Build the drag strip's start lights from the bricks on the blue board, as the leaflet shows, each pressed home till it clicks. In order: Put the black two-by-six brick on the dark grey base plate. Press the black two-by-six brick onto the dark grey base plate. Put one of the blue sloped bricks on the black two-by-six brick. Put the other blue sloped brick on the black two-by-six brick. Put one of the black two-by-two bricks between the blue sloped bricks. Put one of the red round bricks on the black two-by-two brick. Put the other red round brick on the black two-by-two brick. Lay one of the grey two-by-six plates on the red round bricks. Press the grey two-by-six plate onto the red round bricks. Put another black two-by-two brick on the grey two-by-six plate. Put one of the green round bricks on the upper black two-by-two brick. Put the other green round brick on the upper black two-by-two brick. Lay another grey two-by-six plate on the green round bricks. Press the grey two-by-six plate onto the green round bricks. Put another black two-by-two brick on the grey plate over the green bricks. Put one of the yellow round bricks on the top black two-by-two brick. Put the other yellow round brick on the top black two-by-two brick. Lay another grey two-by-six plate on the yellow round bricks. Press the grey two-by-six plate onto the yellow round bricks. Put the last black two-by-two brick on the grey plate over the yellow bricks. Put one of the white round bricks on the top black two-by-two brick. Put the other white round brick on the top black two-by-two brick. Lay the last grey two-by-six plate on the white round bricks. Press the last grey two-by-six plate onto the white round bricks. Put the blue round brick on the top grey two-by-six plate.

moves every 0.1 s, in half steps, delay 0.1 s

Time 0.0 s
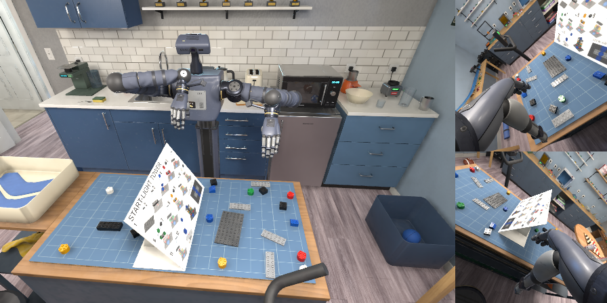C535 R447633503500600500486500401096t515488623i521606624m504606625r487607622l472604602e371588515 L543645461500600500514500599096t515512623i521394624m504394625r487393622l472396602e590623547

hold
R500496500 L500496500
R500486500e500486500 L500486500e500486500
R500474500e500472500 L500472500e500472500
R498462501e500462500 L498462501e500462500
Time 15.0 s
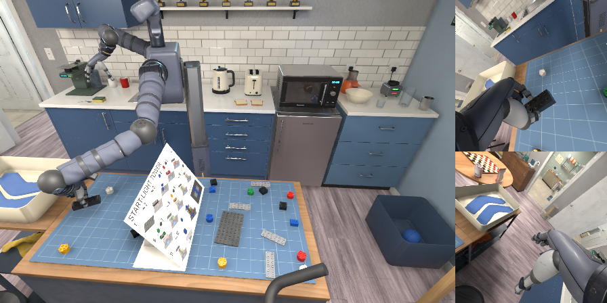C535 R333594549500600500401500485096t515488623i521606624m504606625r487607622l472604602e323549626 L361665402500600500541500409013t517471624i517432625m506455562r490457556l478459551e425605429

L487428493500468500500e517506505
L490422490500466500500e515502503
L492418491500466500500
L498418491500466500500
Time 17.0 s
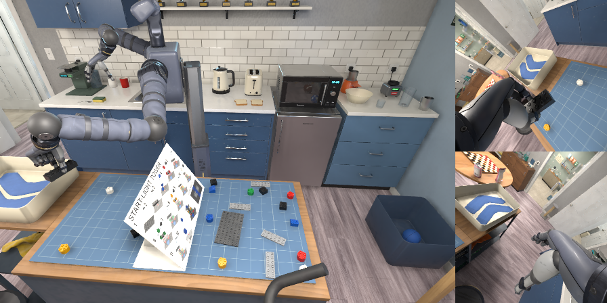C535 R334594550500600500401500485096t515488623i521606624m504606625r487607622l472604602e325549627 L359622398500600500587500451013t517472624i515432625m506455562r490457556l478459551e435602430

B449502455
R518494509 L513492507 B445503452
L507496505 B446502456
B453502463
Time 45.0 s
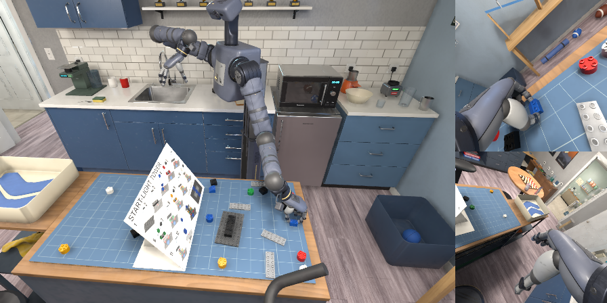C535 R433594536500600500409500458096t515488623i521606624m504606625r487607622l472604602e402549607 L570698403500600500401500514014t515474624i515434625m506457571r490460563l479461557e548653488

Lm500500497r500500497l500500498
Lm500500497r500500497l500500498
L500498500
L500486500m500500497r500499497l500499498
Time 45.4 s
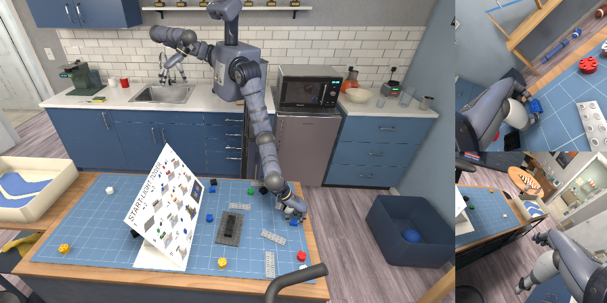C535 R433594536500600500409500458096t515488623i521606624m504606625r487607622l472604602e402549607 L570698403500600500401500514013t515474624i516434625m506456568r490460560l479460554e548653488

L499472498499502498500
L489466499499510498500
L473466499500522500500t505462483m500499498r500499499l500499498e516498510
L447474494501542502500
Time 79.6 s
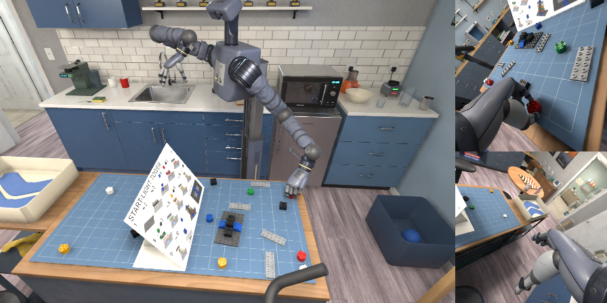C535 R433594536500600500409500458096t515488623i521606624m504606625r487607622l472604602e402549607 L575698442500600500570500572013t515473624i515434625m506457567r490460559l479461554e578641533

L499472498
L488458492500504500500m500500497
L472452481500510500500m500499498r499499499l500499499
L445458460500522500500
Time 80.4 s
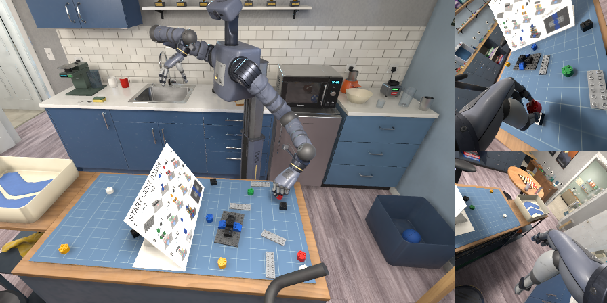C535 R433594536500600500409500458096t515488623i521606624m504606625r487607622l472604602e402549608 L556686428501600500586500551014t515473624i515433625m506455563r490458556l478458551e582640519

L396490425500542500500
L397490426500542500500
L397490426501540502500
L394490426500540503500
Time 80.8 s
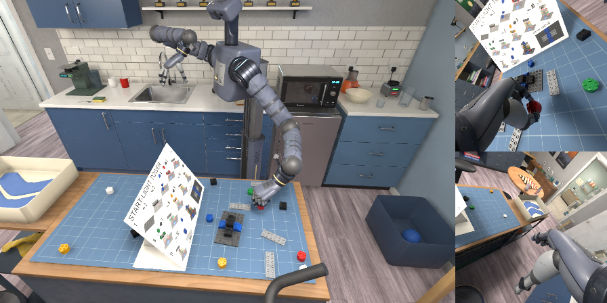C535 R433594536500600500409500458096t515488623i521606624m504606625r487607622l472604602e402549607 L533684412501600500598499521014t515473624i515433625m506455562r490457556l478458551e577638493

L394492426498542501500
L397492426500540500500
L404494431500538500500
L426504447498530501500
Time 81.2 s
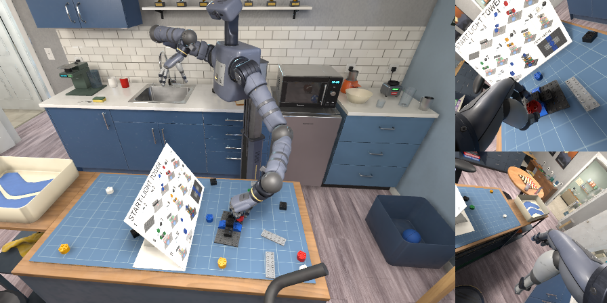C535 R433594536500600500409500458096t515488623i521606624m504606625r487607622l472604602e402549608 L510683396501600501600499490014t515473624i515433625m506455562r490457556l478458551e561632467

L451512465498520501500
L475510484
hold
L501500502
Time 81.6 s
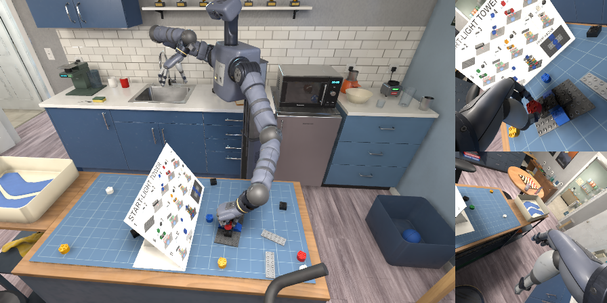C535 R433594536500600500409500458096t515488623i521606624m504606625r487607622l472604602e402549607 L501684389501600501598500478014t515473624i515433625m506455562r490457556l478458551e546627454

hold
hold
hold
hold
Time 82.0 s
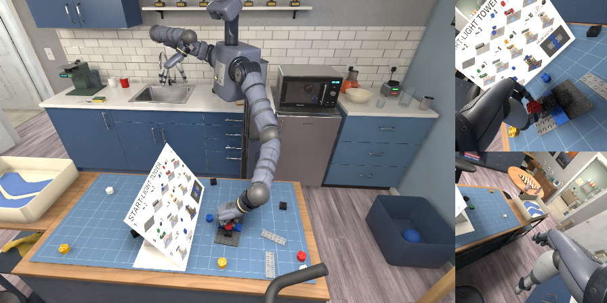C535 R433594536500600500409500458096t515488623i521606624m504606625r487607622l472604602e402549607 L501684390500600500598500478014t515473624i515433625m506455562r490457556l478458551e546627454

hold
hold
hold
hold
hold
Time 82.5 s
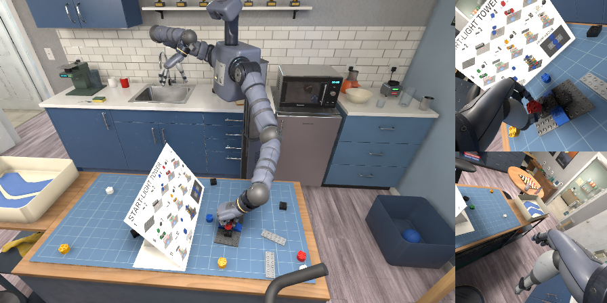C535 R433594536500600500409500458096t515488623i521606624m504606625r487607622l472604602e402549607 L501684390500600500598500478014t515473624i515433625m506455562r490457556l478458551e546627455

L501498502
hold
hold
hold
L501508502499500498500
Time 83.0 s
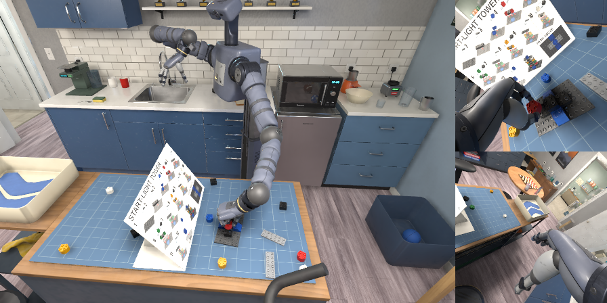C535 R433594536500600500409500458096t515488623i521606624m504606625r487607622l472604602e402549607 L501684390500600500598500478014t515473624i515433625m506455562r490457556l478458551e547627455

L500518503
L500526503
L500526500
L500520503
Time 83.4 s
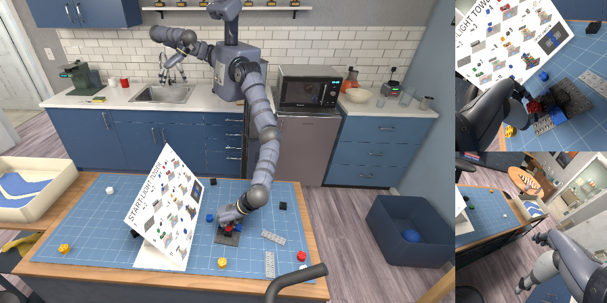C535 R433594536500600500409500458096t515488623i521606624m504606625r487607622l472604602e402549607 L501688390501600500598499478014t515473624i515433625m506455562r490457556l478458551e546628455

L499510506
L502506506
L503506503
hold
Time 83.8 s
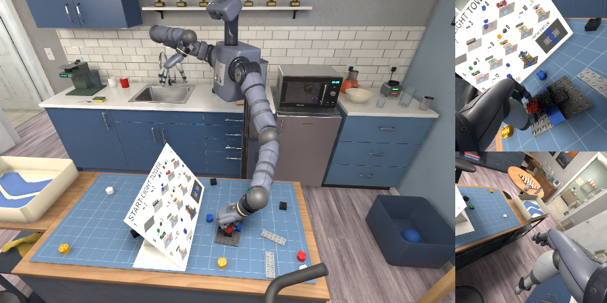C535 R433594536500600500409500458096t515488623i521606624m504606625r487607622l472604602e402549607 L502691391501600500598499478014t515473624i515433625m506455562r490457556l478458551e545629456

L498502501
hold
hold
hold
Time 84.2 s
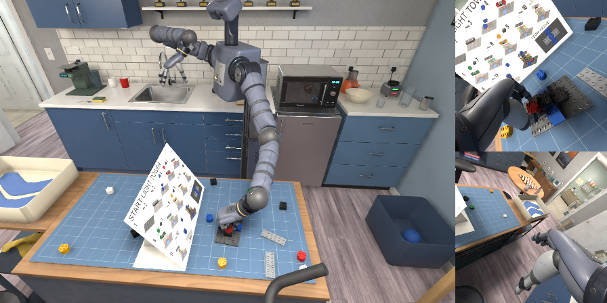C535 R433594536500600500409500458096t515488623i521606624m504606625r487607622l472604602e402549607 L501691391501600500598499478014t514473624i515434625m506455562r490457556l478458551e545629456

hold
hold
L498502501500498500500
L497502503500496500500
hold
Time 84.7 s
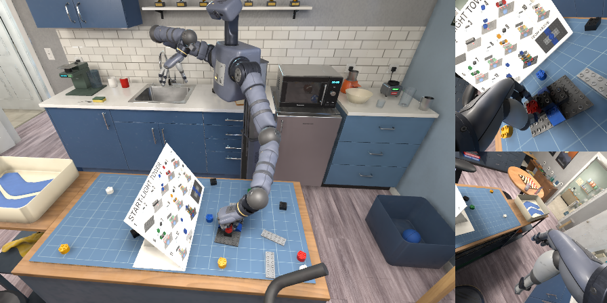C535 R433594536500600500409500458096t515488623i521606624m504606625r487607622l472604602e402549607 L501691391501600500598499479014t514473624i515434625m506455562r490457556l478458551e545629456

L498502501
hold
hold
hold
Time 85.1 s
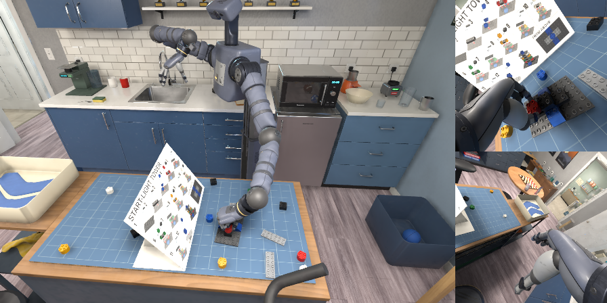C535 R433594536500600500409500458096t515488623i521606624m504606625r487607622l472604602e402549607 L501691391501600500598499480014t514473624i515434625m506455562r490457556l478458551e545629456

hold
hold
L500510500
L500518500
L500522500
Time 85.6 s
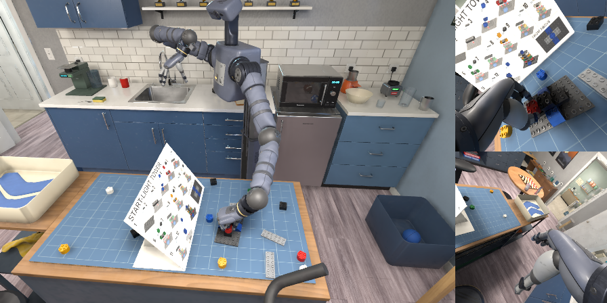C535 R433594537500600500409500458096t515488623i521606624m504606625r487607622l472604602e402549607 L501692391501600500598499480014t514473624i515434625m506455562r490457556l478458551e545629456

L500528497
L500526497
L502524499
L500514500
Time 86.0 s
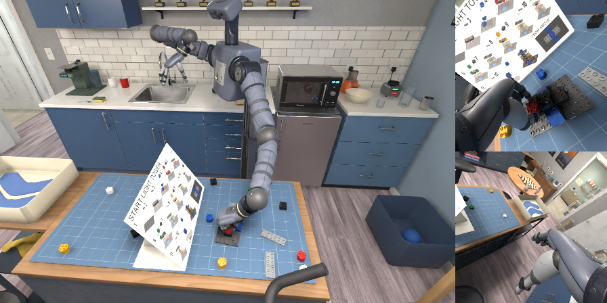C535 R434594538500600499409500458096t515488623i521606624m504606625r487607622l472604602e402549607 L501693391501600499598499480014t515473624i515434625m506455562r490457556l478458551e543629455

L501506502t504471489i505528489
L501504502t501490498i501510498
Lt500501500i499500500
Lt499502500i498498500
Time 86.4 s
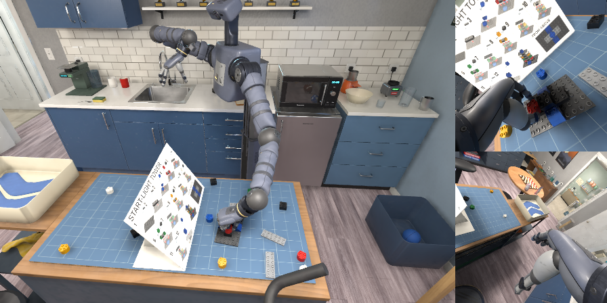C535 R433594536500600500409500458096t515488623i521606624m504606625r487607622l472604602e402549607 L501692391501600500598499480015t515474624i516433625m506455562r490457556l478458551e545630456

Lt500503500i500497500
Lt500503500i500496500
Lt500508500i500493500m500501505r500502504l500502504
Lt500506500i500496500m500502507r500501503l500501503
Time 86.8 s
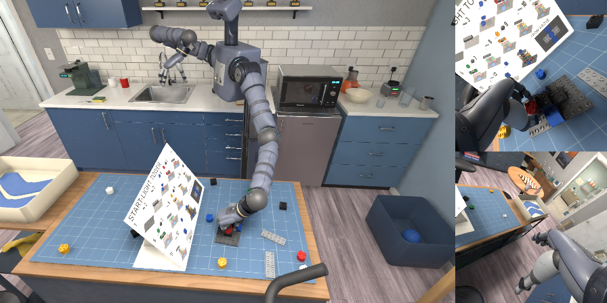C535 R433594536500600500409500458096t515488623i521606624m504606625r487607622l472604602e402549608 L501693391501600500598499480021t514477624i515429626m506455563r490457556l478458551e545630456

Lt500503500i500498500m500501508r500502507l501502506
Lt501500500m500500506r500500504l501500503
Lm500500505r500500504l500500503
Lr500500502l500500502
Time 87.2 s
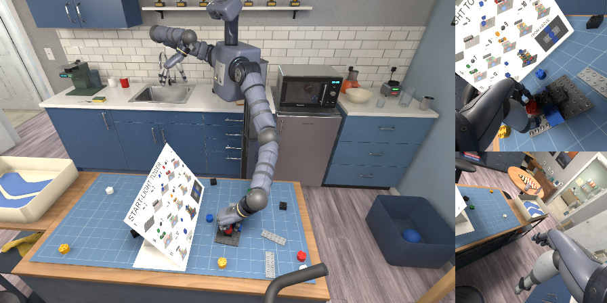C535 R433594536500600500409500458096t515488623i521606624m504606625r487607622l472604602e402549607 L501693391501600500598499480026t515482624i515425626m506456572r490459563l479460556e545630456

L500500500r500500502
hold
Lr500500502l501500501
L500496500t500502500i500497500r500501501
L500482500r500501501
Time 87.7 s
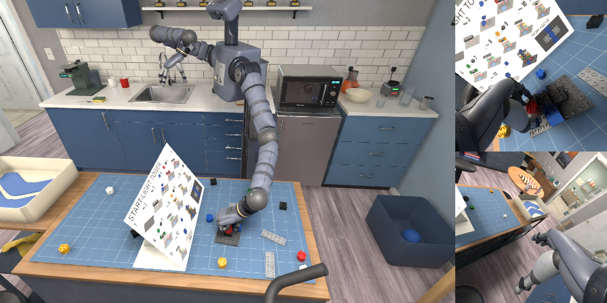C535 R433594536500600500409500458096t515488623i521606624m504606625r487607622l472604602e402549607 L501693391501600500598499480026t515482624i515425626m506457574r490459565l478460558e545630456

L502464499500498500500t500502500l500501501
L510450497500490500500
L521442494500476500500
L540446486500454500500
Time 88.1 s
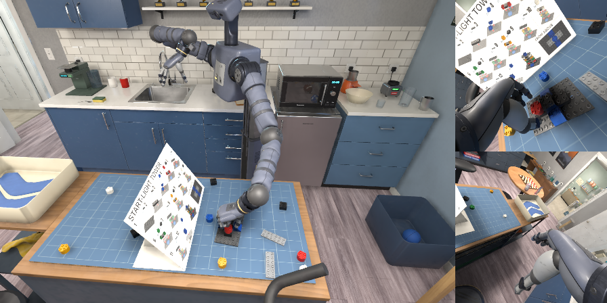C535 R433594536500600500409500458096t515488623i521606624m504606625r487607622l472604602e402549607 L502686391501600500599499483029t515484624i515422625m506457574r490460566l479461560e549629457

L559456478498432501500
L571470473498420501500
L573480469498416501500e540522550
L572486465500414500500e525522541
